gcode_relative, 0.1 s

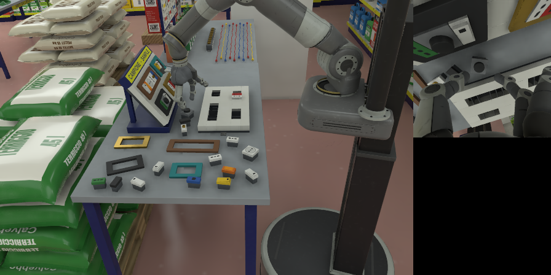R 649 -34 86, -2 -11 -99, -10 -99 11, 53, tips 0 -40 176, 30 124 157, 0 37 178, -30 124 157. Base. Camera 57 1186 773, 33 -77 -55, -94 -35 -7

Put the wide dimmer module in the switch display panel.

G91 G1 X0.9 Y0.3 Z-2.3 A0.0 B0.0 C0.0 S54.2
